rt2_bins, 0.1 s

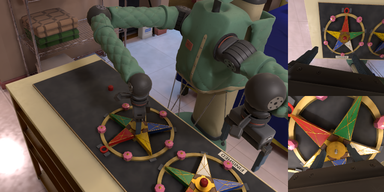R 654 290 51, 0 0 -100, -43 -90 0, 67. L 566 699 277, 0 0 -100, 0 -100 0, 110. Camera 1062 968 842, -42 -66 -63, -87 49 6

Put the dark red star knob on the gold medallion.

0 128 128 131 128 128 128 99 128 128 128 128 128 128 0
